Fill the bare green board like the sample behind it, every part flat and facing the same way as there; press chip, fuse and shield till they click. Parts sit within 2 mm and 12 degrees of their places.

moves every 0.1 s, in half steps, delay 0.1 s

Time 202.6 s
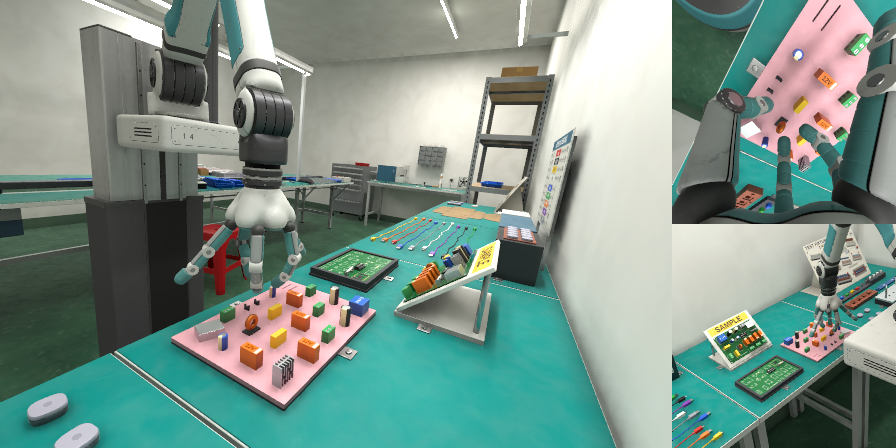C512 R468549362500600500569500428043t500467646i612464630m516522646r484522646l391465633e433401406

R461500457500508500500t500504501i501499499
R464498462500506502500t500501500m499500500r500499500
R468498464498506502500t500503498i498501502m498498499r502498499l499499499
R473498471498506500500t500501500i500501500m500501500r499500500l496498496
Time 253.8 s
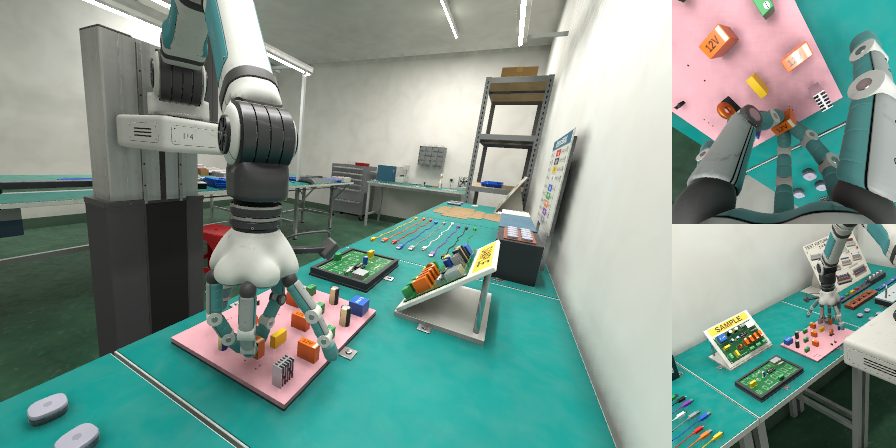C512 R475556334500600500451500413012t500486647i598468640m508512646r492512647l402468641e435419392

R526480575l499500499
R532492590
R533496596r501496498l500500499
R535498599
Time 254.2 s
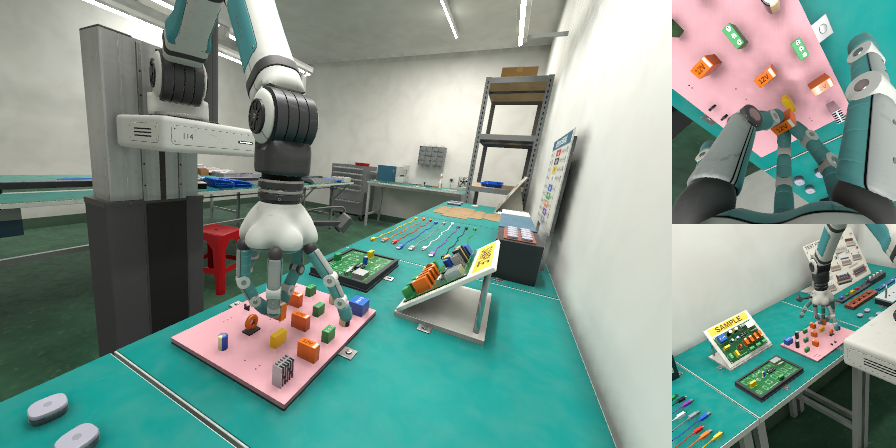C512 R480551349500600500451500413012t500486647i598468641m508512646r492511647l401468640e438411400

R533498600
R533498600
R535498599
R535498599
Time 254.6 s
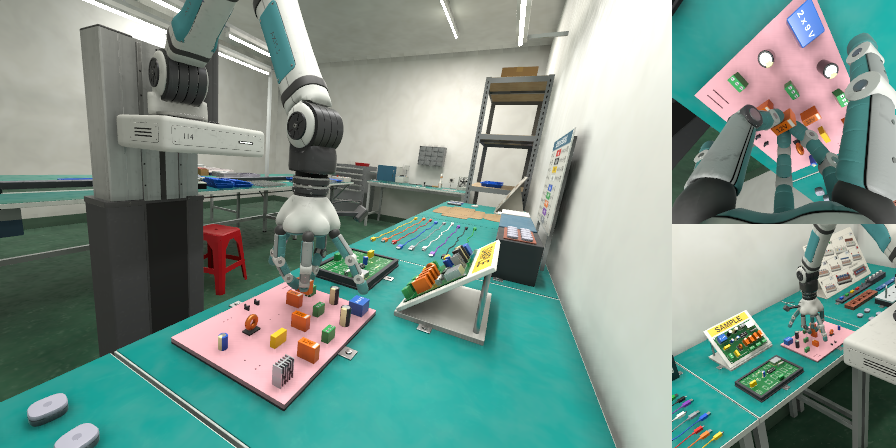C512 R488551371500600499451499413012t500486647i597468641m508511646r492511647l403468640e443405411

R533498598
R533498598
R533498598
R533498596
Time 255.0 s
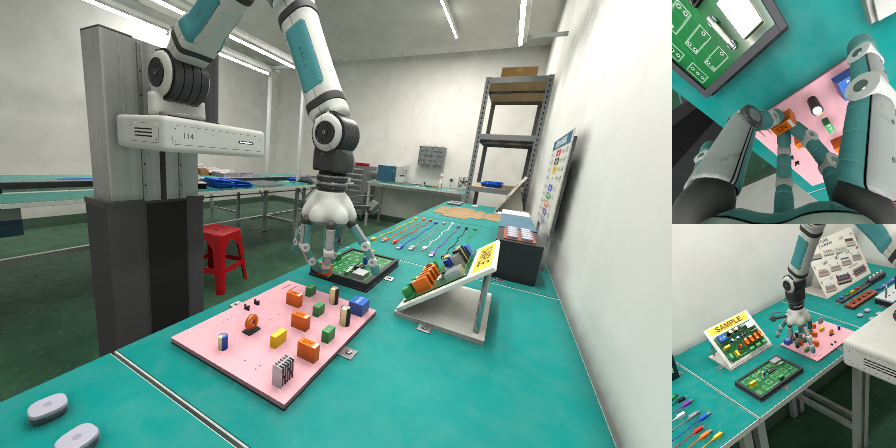C512 R496551394500600499451499413012t500486647i597468641m508511646r492511647l403468640e449402422

R533498596
R533500598m500497499r500496498l500500501
R533502596
R530514590
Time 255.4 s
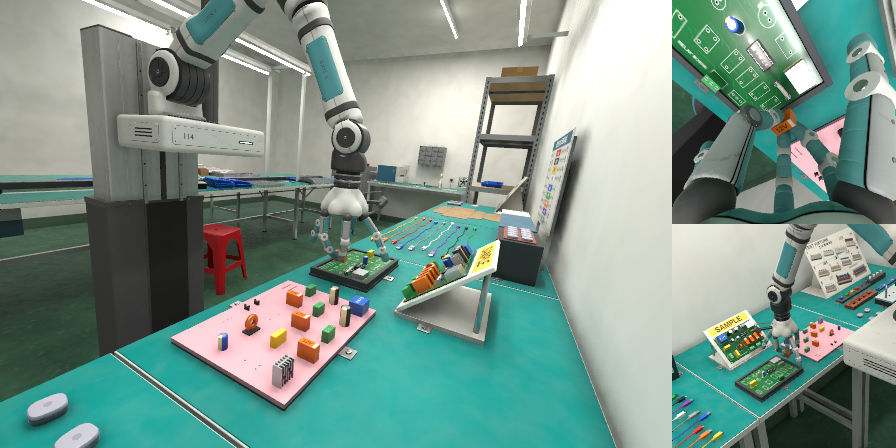C512 R504551415500600499451499413012t500486647i597468641m508511646r492511647l402468640e454401434

R525524579
R518524556
R510518533
R504508515
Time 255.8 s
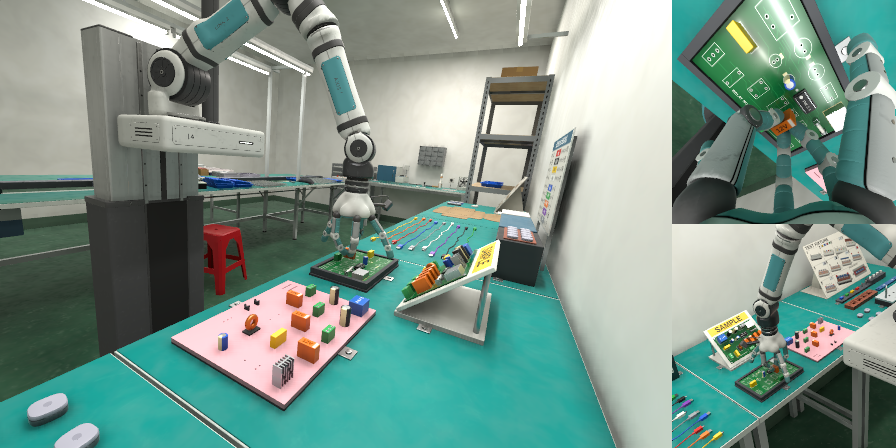C512 R510556433500600499451499413012t500486647i597468641m508512647r492511646l402468641e459405443

hold
hold
hold
hold
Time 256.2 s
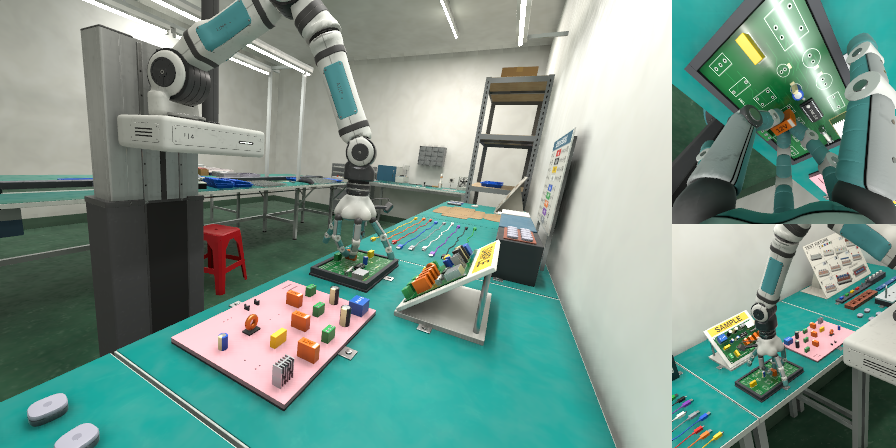C512 R511557435500600500451500413012t500486647i597468641m508512647r492511646l402468641e460406444

hold
R496498498
hold
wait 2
R496502500502498496500t500506497m501496499r500496499
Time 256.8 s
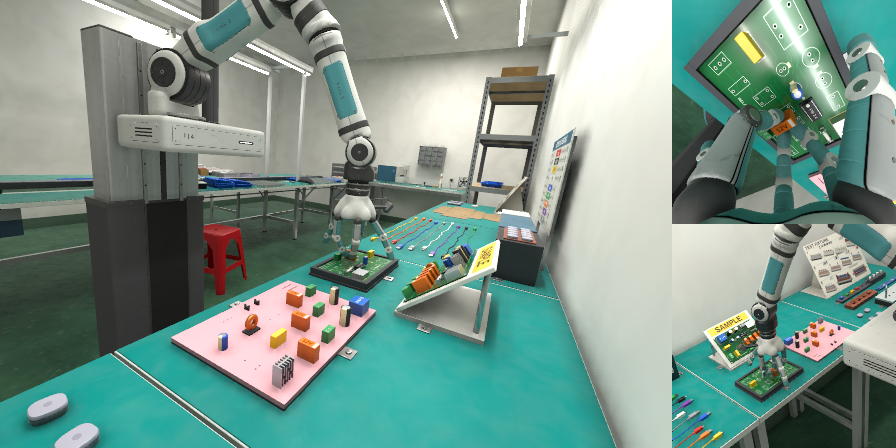C512 R511557434500600500451500413012t500486647i597468641m508512647r492511646l402468641e460406444

R496504498505496494500
R496504498
R498504500
R498504500500500498500
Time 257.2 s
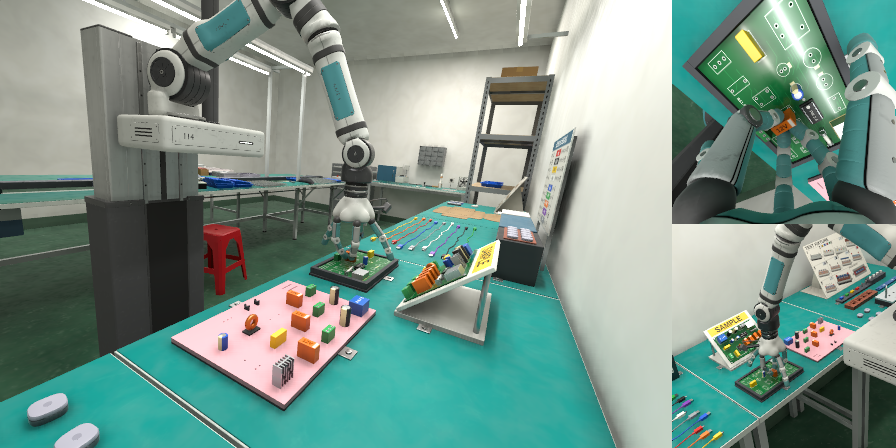C512 R510558434502600502452503412012t500486647i597468641m509511647r492511647l402468641e460406443

R498502500
R498502500
R498504500
hold
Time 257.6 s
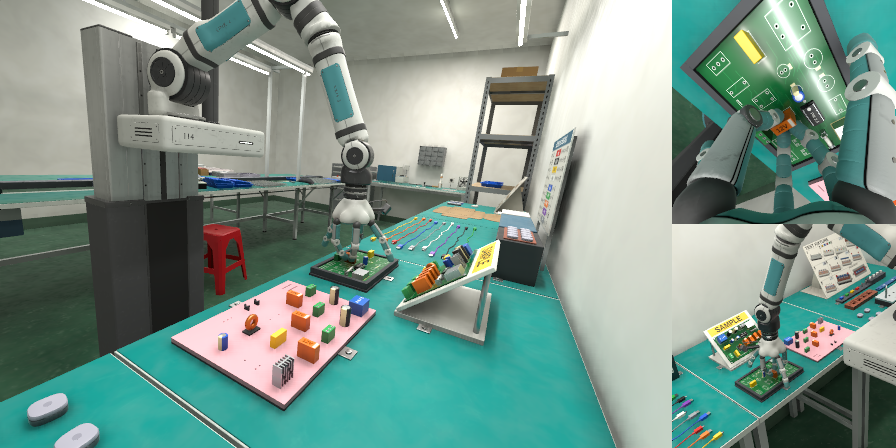C512 R511559434503600502452503412012t500486647i597468641m509511647r492511647l402468641e461407443

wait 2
Rt500503498m500498499r500498499
Rt500501500m499500500r500499500
Rt500499500m500501500r500501500
Rm501501500r499501500
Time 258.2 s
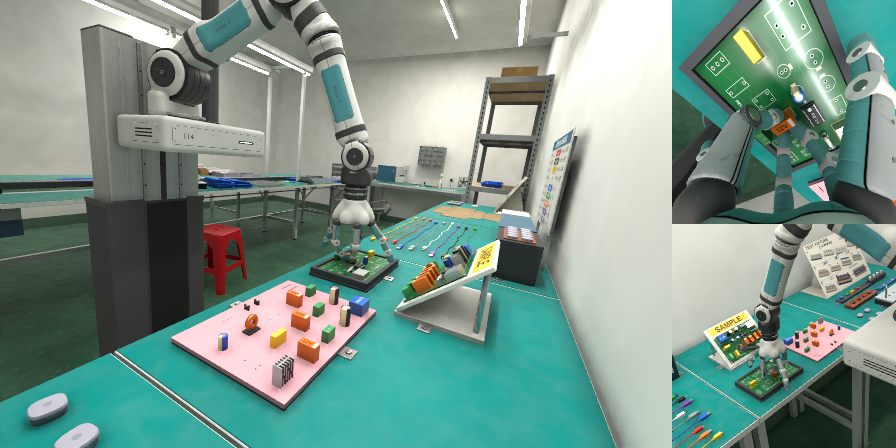C512 R511560434503600502452503412013t500486647i597468641m509512647r492511647l402468641e461407443

Rt500499500m502501500r499501500
Rt500499500m502501500r498501500
Rt500495500m503503500r497503500
Rt500496500
Ri506498496l494498496
Ri510497493l490497493
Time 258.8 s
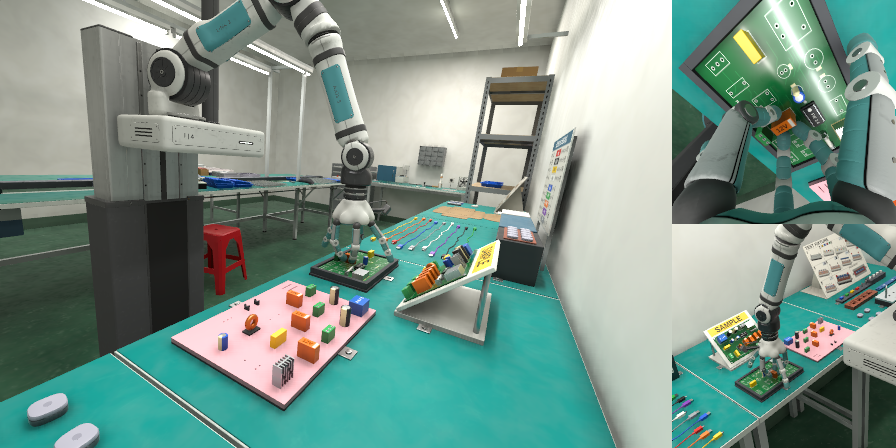C512 R511560434503600502452503412022t500481647i597468641m511515647r489515647l402468641e461407443

Ri512496491l489496491
Ri510497492l490497492
Rm499500500
Ri504499496l496499496
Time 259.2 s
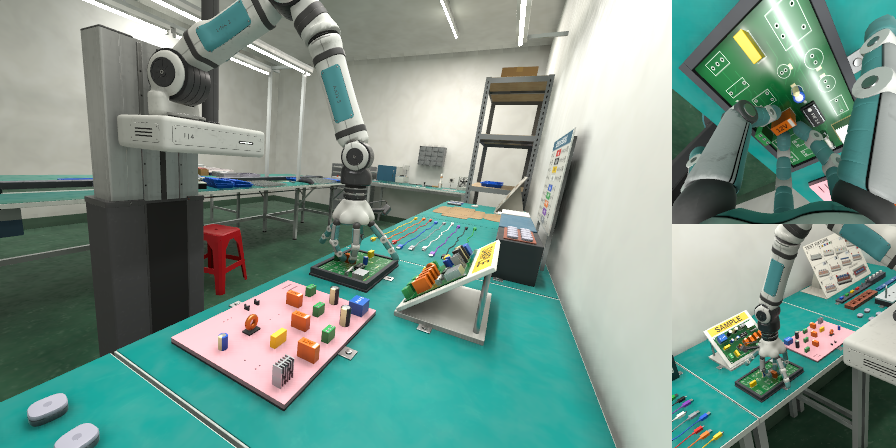C512 R511560434503600502452503412023t500480647i610465632m512516647r488515647l390464632e461407443

Ri502499498l498499498
R498492500498500502500
R498478500498500504500
R498462496498508504500
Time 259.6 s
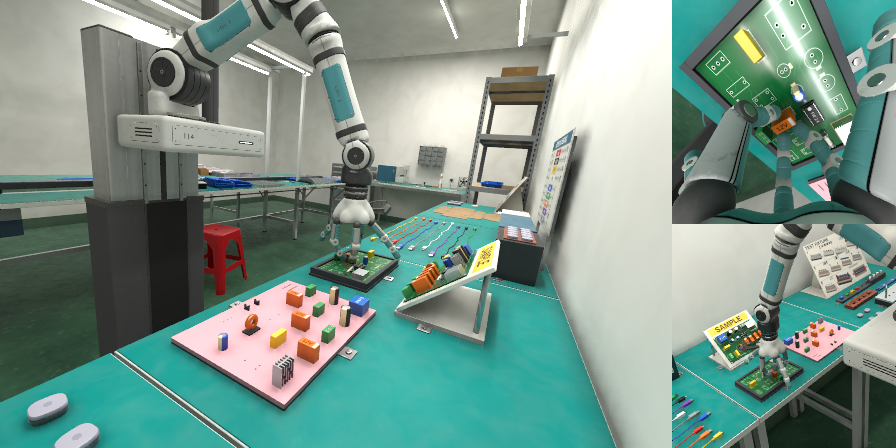C512 R511559434502600501452502412023t500480647i612464629m511516647r488515647l387463629e461407443

R495448489498526504500
R492454479500550502500
R490476467500576500500
R491504459500594500500
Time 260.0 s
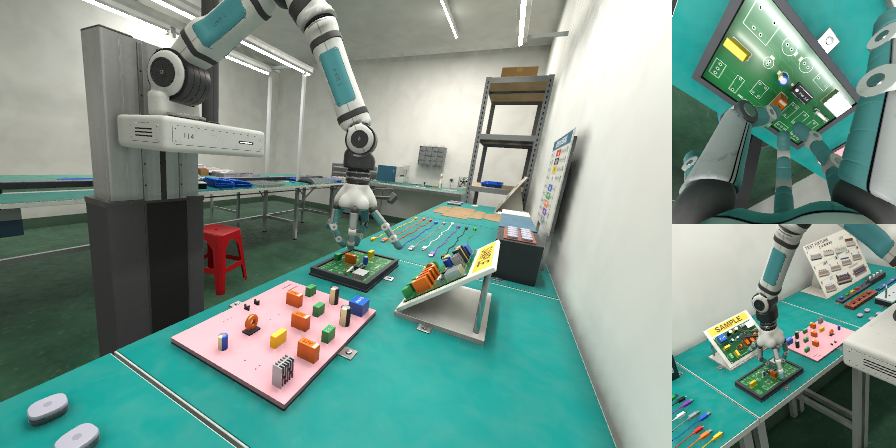C512 R510550431500600500430500429023t500480647i612463629m511516647r488515647l387463629e456401443

R489530456500598500500
R490540463500584500500
R493532475500560500500
R496522485500536498500
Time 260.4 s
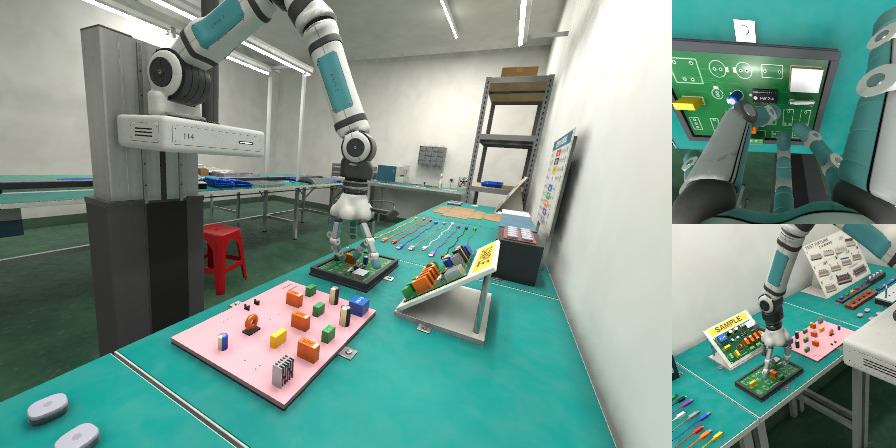C512 R508556423500600500401500488023t500480647i612463629m511516647r488515647l387463629e458405438

R496516496
R496510500498502500500
R496504500
R496502498
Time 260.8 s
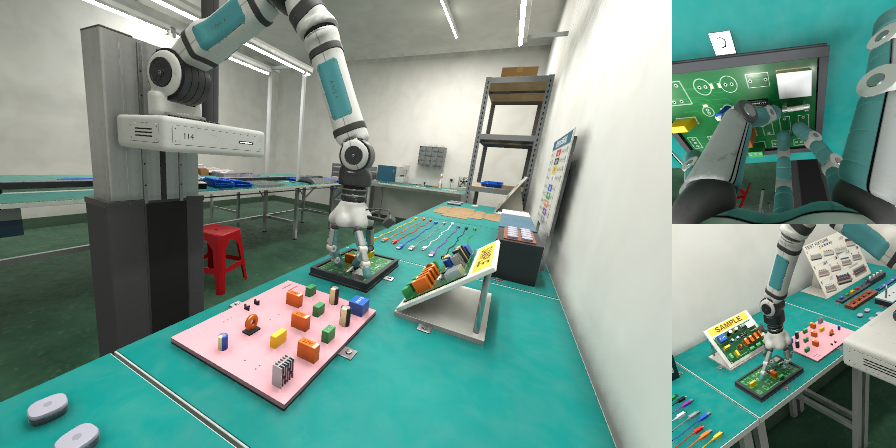C512 R508559422500600500400500499023t500480647i612463629m511516647r488515647l387463629e460408436

R496500496
R495498493
R494498495
Rt500501499
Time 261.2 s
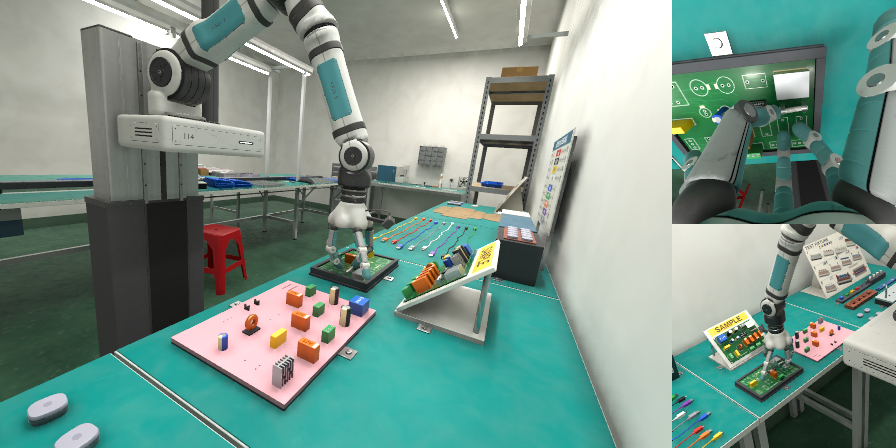C512 R507560421500600500400500499023t500480647i612463629m511516647r488515647l387463629e460408436

R496498498
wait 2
R496498498
R496500496
R496500496t500502499
R494498495
hold
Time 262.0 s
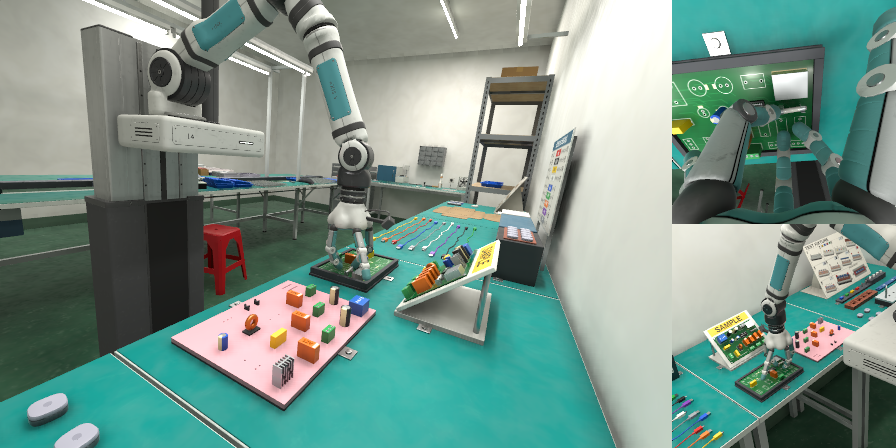C512 R507560420500600500400500499023t500480647i612463629m511516647r488515647l387463629e460408435

hold
Rt500503499
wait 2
R498496500
R500494504
R498488500
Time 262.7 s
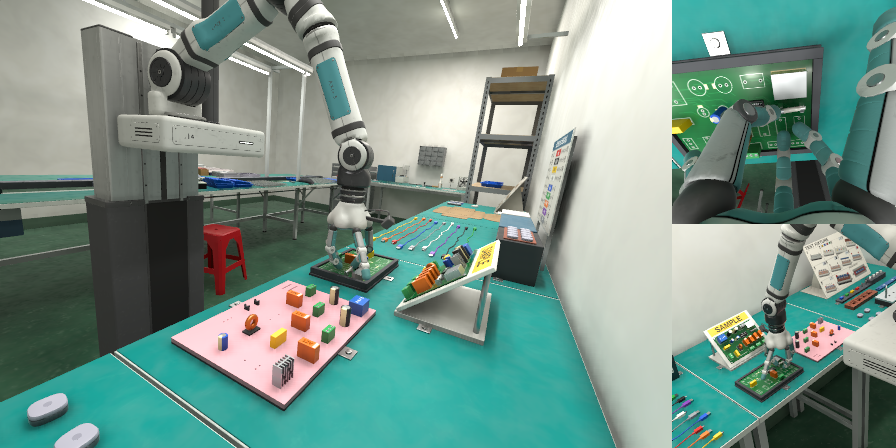C512 R507560420500600500400500499023t500480647i612463629m511516647r488515647l387463629e459408435

R495486493t500502499
R491488487t500499500
R492494483
R493500487t500498501
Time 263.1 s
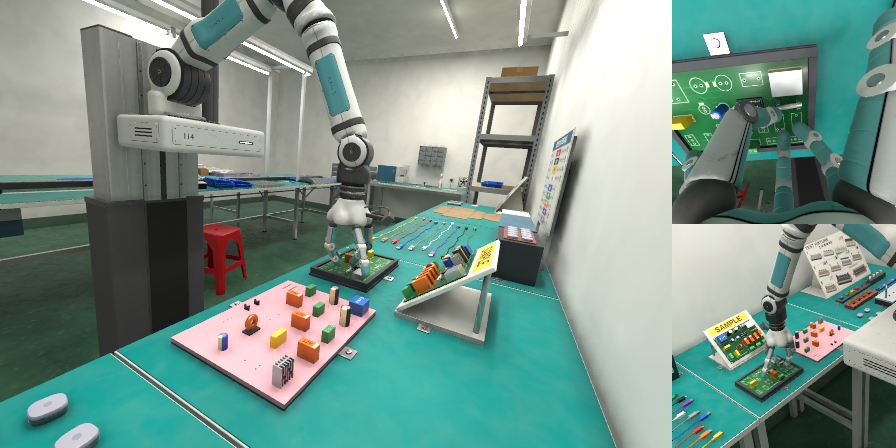C512 R506558419500600500400500499021t500483646i612463629m511516647r488515647l387463629e458406435

R497506494
R498510498
R498510500
R496512500
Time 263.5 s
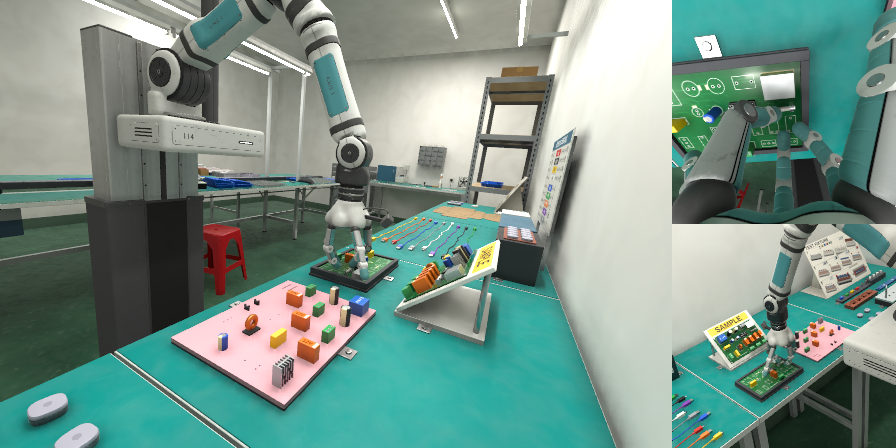C512 R506559417500600500400500499022t500482646i612463629m511516647r488515647l387463629e458407434

R496512500t500498501
R494510499
R494506499t500496502
R492494499
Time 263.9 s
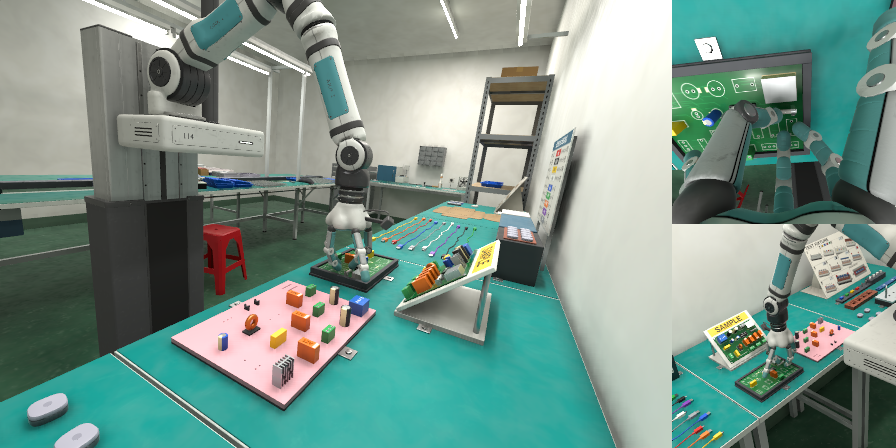C512 R507560417501600500400501499021t500484645i612463629m511516647r488515647l387463629e459408434

R494482499t500495503
R496482500
Rt500501500
hold
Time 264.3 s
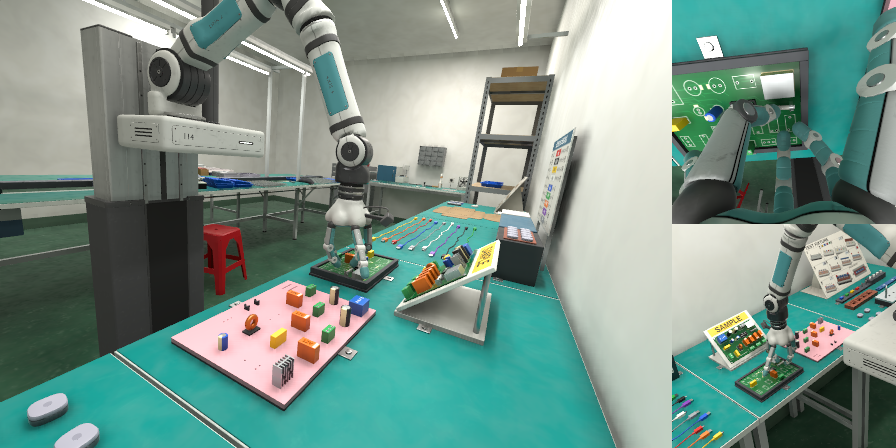C512 R506557417500600500400500499024t500479648i612463629m511516647r488515647l387463629e458406434

Rt500502499
R496494498
R491476489500494500500
R483460474500488500500
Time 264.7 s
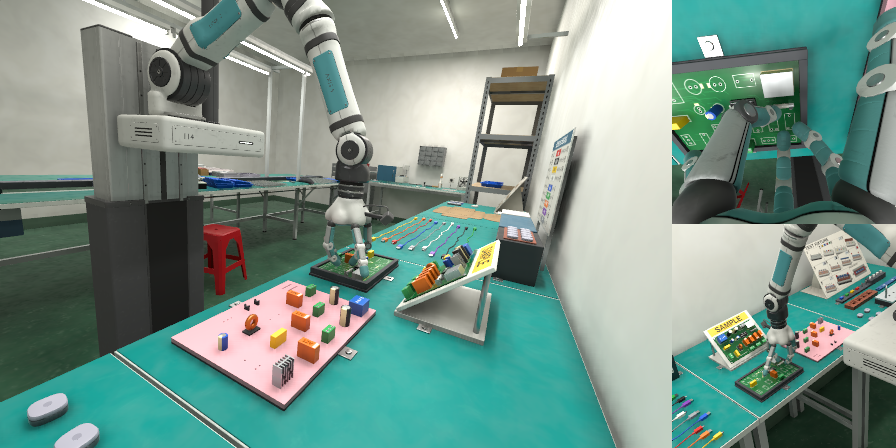C512 R506556417500600500400500498022t500481647i612463629m511516647r488515647l387463629e457406434

R469462450500478500500
R458474429500470500500
R450488412500466500500
R444496405500466500500
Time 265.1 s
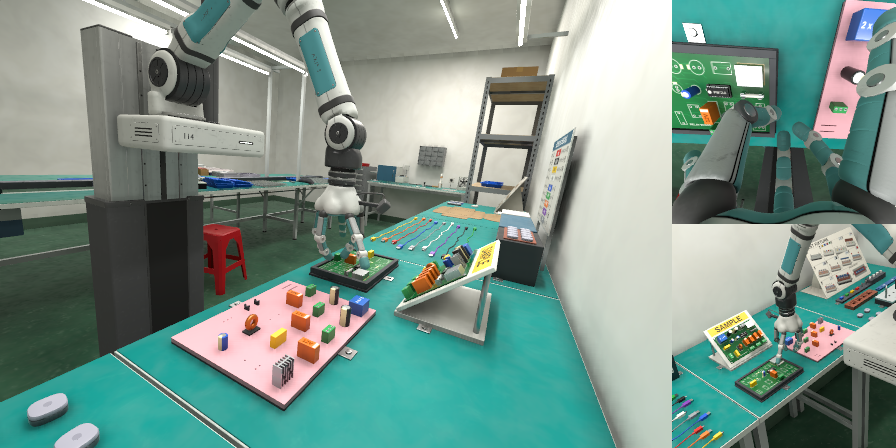C512 R499550404500600500402500480022t500481647i612463629m511516647r488515647l387463629e451400429

R445498403500466500500
R444498405500464500500
R444498405500464500500
R444498405498464502500
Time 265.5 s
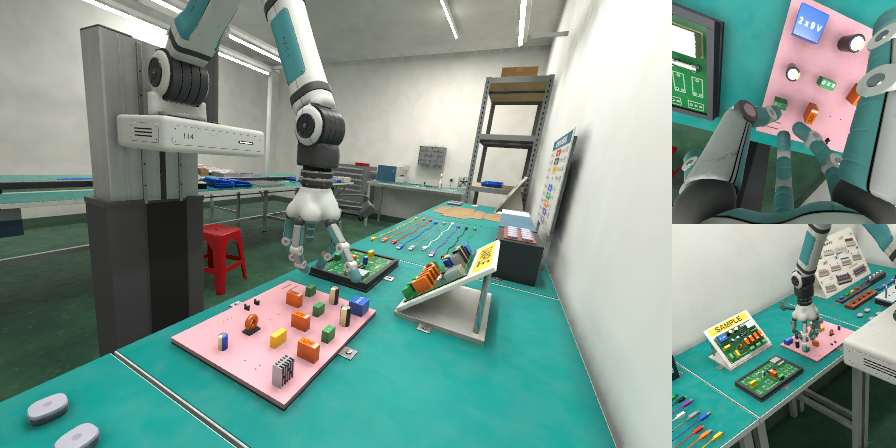C512 R487549383501600501411501454022t500481647i612463629m511516647r488515647l387463629e444400418

R445500403498464502500
R445500403500466500500
R444500405500466500500
R444506407498464500500
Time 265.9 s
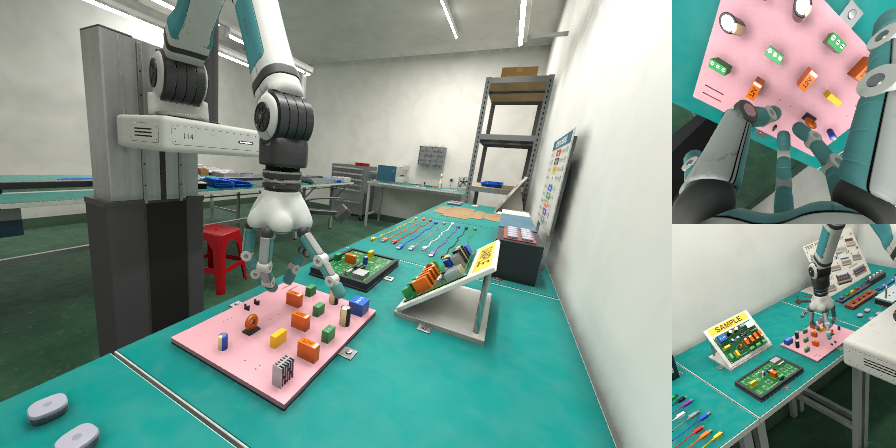C512 R475550361500600501427501432022t500481647i612463629m511516647r488515647l387463629e437403406

R448520412498466500500
R455532422498468500500
R468530444498474500500
R480520467498484502500
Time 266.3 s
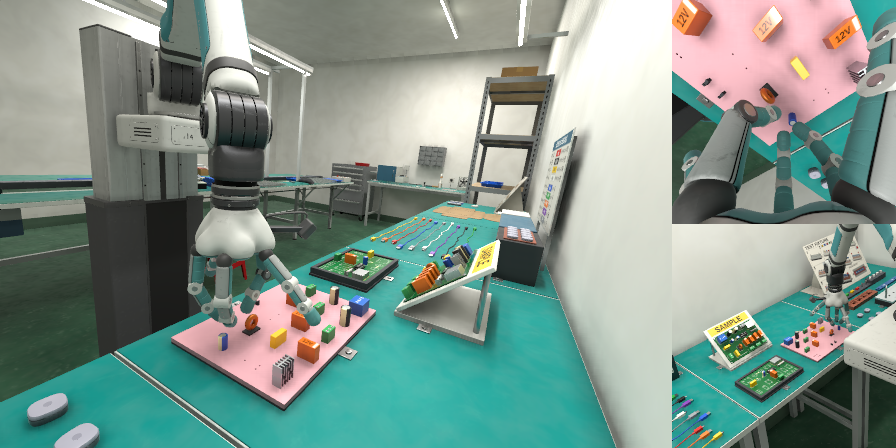C512 R464555343501600501446501416022t500481647i612463629m511516647r488515647l387463629e431410395

R491508487498492502500
hold
R500498502
hold
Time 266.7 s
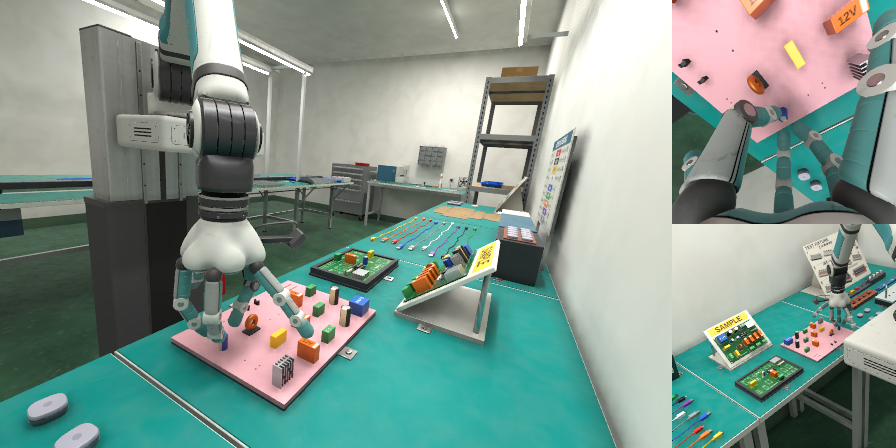C512 R463557340500600500451500413022t500481647i612463629m511516647r488515647l387463629e430413393

hold
hold
R500498502
hold
R500498502
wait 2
R498508502
R498520502
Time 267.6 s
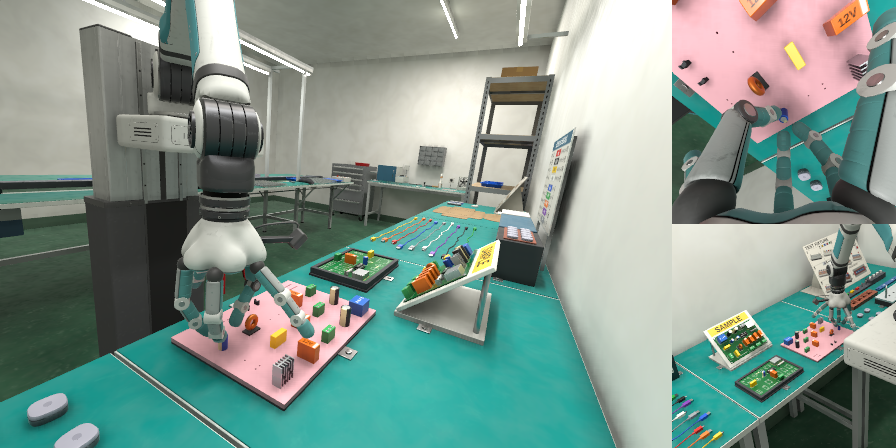C512 R463557340500600500451500413022t500481647i612463629m511516647r488515647l387463629e430413393

R498522502
R498516502
R498508502
hold
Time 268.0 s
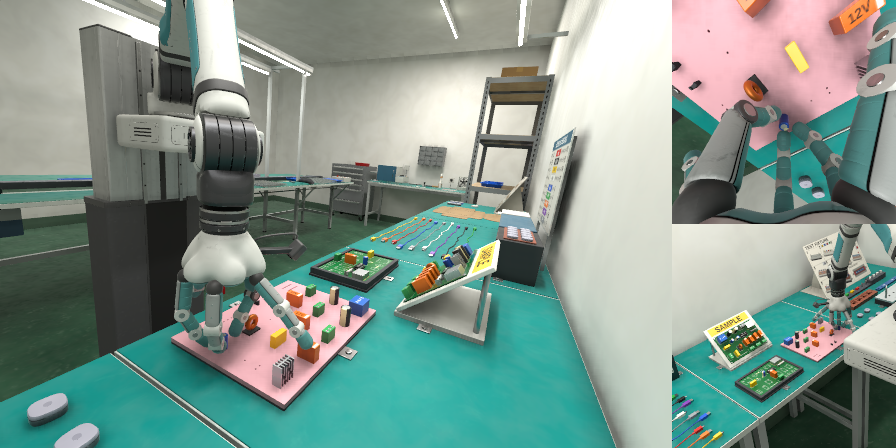C512 R463561340500600500451500413022t500481647i612463629m511516647r488515647l387463629e431416391

hold
Rt500502500m499498500r502498500
Rt500506500m497495500r504495500
hold
Rt500502499m499498499r502498499
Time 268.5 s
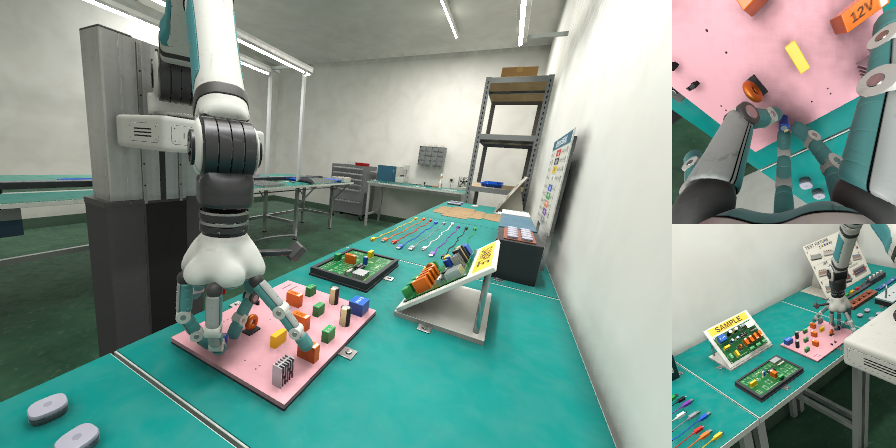C512 R463562340500600500451500413017t500484647i612463629m510513647r490513647l387463629e431416391

Rt500505497i497501502m497496497r503496497l503501503
Rt500501500i501500500m499498500r501499500l500501500
Rt500502499i501500500m499498499r502498499l501500501
Rt500503499i498501502m498497499r503497499l502501502
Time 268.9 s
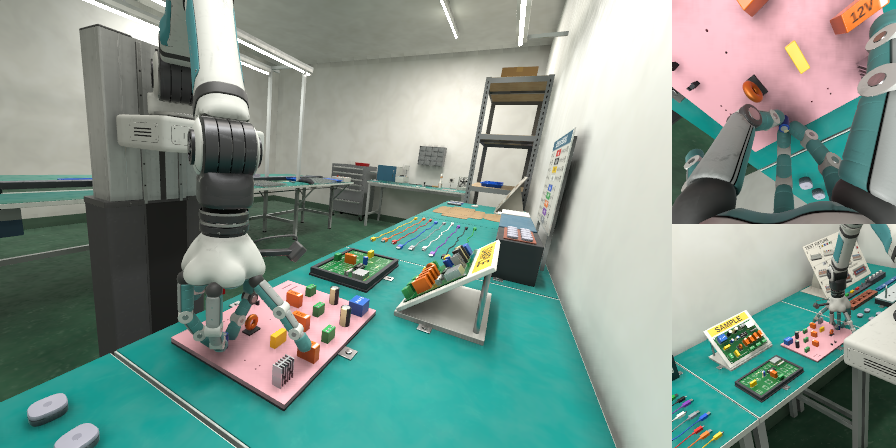C512 R463562340500600500451500413011t500487646i611464630m508511646r492511647l388464630e431416391

Rt500504498i494502505r503496498l506502505
Rt500504498i493502506
Rl505502504
Rl506502504
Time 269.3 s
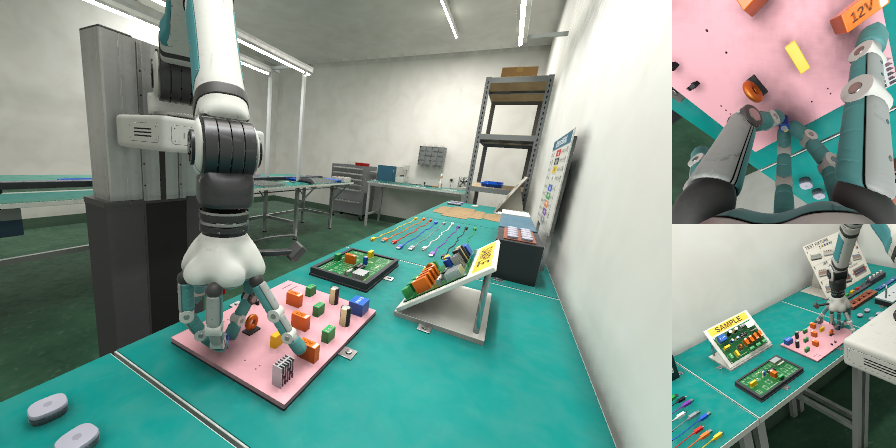C512 R463562340500600500451500413010t500487646i604466637m508510646r493510647l394466635e431416391

Ri501500499l506502504
R500496502l506502504
R500486502m497498498l505501503
R500474502500498500500
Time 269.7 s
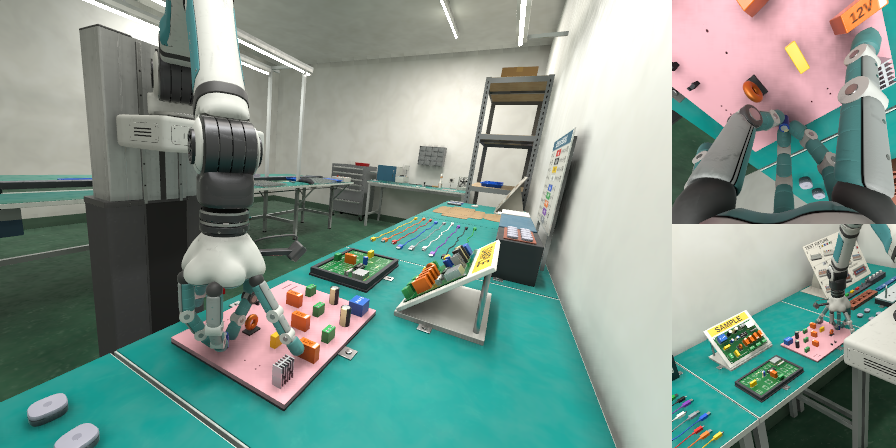C512 R463561340500600500451500413010t500487646i601467639m508510646r493510647l400468639e431416391

R500456504
R503444508500496500500
R515442526500486500500
R525450547502476500500
